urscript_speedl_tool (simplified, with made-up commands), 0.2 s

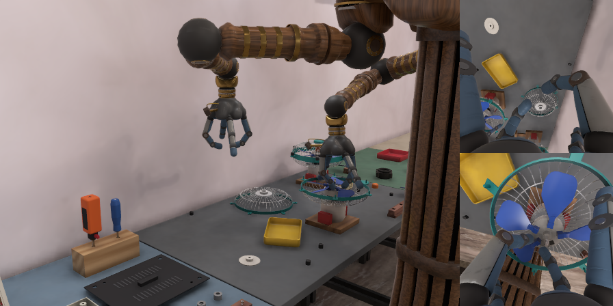R 393 491 1532, 5 98 -17, 96 0 27, 23, tips 0 -21 178, 140 0 163, 0 21 179, -143 0 161. L -8 355 1524, 1 100 0, -99 1 -15, 34, tips 0 27 163, 146 0 157, 0 -27 162, -144 0 159. Base. Camera 653, 0 24 97, 100 0 0

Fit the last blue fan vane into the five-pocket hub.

right: speedl(in_tool([0.002, 0.002, -0.083, 0.00, 0.00, 0.00]), a=5)
right: rq_move(225)
right: set_thumb([0.000, 0.000, 0.000])
right: set_index([0.008, 0.000, -0.010])
right: set_middle([0.000, 0.000, 0.000])
right: set_ring([-0.005, 0.000, -0.007])
left: speedl(in_tool([0.000, 0.000, 0.000, 0.00, 0.00, 0.00]), a=5)
left: rq_move(210)
left: set_thumb([0.000, 0.000, 0.000])
left: set_index([0.000, 0.000, 0.000])
left: set_middle([0.000, 0.000, 0.000])
left: set_ring([0.000, 0.000, 0.000])
set_base([0.000, 0.000, 0.00])
